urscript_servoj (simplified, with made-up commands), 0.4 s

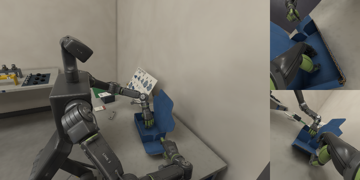R joints 36 46 -40 68 132 -75 -94, 479 -214 868, 5 60 -80, 7 79 60, 28, tips 16 17 106, 16 77 108, 6 44 75, -10 40 66, -22 39 60. L joints 53 29 -64 80 87 -66 -54, 485 65 817, 0 0 -100, 1 100 0, 35, tips 14 -20 124, 21 -69 125, 4 -70 125, -12 -70 121, -27 -72 109. Torso joints 429. Base. Camera 96 -727 1569, 30 84 -45, 95 -31 5
right: servoj([0.6343, 0.8091, -0.7061, 1.1930, 2.3067, -1.3015, -1.6373])
right: rq_move(180)
right: set_thumb([0.016, 0.017, 0.106])
right: set_index([0.016, 0.077, 0.108])
right: set_middle([0.006, 0.044, 0.075])
right: set_ring([-0.010, 0.040, 0.066])
right: set_little([-0.022, 0.039, 0.060])
left: servoj([0.9293, 0.5104, -1.1118, 1.3890, 1.5205, -1.1445, -0.9438])
left: rq_move(163)
left: set_thumb([0.014, -0.020, 0.124])
left: set_index([0.021, -0.069, 0.125])
left: set_middle([0.004, -0.070, 0.125])
left: set_ring([-0.012, -0.070, 0.121])
left: set_little([-0.027, -0.072, 0.109])
set_torso([0.429])
set_base([0.000, 0.000, 0.0000])

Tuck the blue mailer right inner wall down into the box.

right: servoj([0.7104, 0.7888, -0.7724, 1.3891, 2.1690, -1.1570, -1.4019])
right: rq_move(182)
right: set_thumb([0.016, 0.018, 0.106])
right: set_little([-0.021, 0.039, 0.059])
left: servoj([0.9172, 0.5061, -1.1199, 1.3750, 1.5130, -1.1370, -0.9554])
left: rq_move(154)
left: set_thumb([0.015, -0.020, 0.125])
left: set_index([0.021, -0.076, 0.126])
left: set_ring([-0.012, -0.071, 0.121])
set_base([0.000, 0.000, 0.0001])
